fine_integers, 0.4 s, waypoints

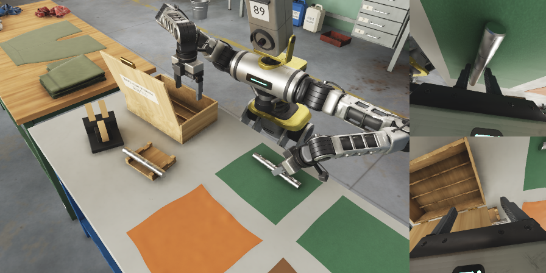R 374 -125 211, 0 0 -100, 8 100 0, 99. L 319 247 25, -6 -53 -85, 99 -12 0, 32. Base. Camera 1009 524 780, -56 -51 -66, -67 74 0
37441,-12532,21101,-1252,-31390,-2,9900,31896,24747,2479,20281,17935,-5805,3170,0,0,0

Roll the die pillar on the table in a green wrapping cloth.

35408,-8385,20205,-5606,-30913,20,8400,32007,25481,4663,20362,17906,-5751,3170,3,-5,1
